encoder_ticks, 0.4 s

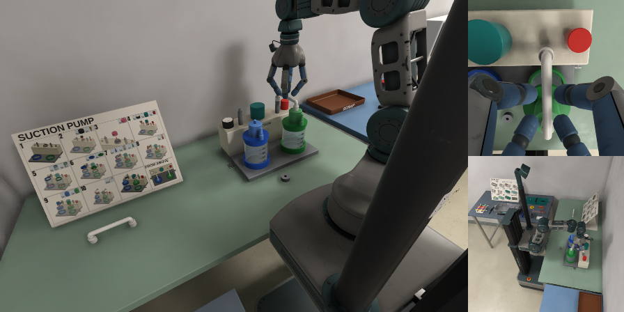R joints 70 -76 14 84 0 82 141, 502 -115 236, 0 0 -100, -71 -70 0, 33, tips 0 -27 157, 26 0 157, 0 26 157, -26 0 157. Torso joints 585. Base. Camera -130 376 534, 75 -30 -59, -43 -90 -9
2845,1179,2207,3007,2053,2977,3655,33,0,-27,157,26,0,157,0,26,157,-26,0,157,585,0,0,2048

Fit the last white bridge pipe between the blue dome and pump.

2763,1158,2164,3001,1988,3028,3799,49,0,-35,157,35,0,157,0,35,157,-35,0,157,585,0,0,2048
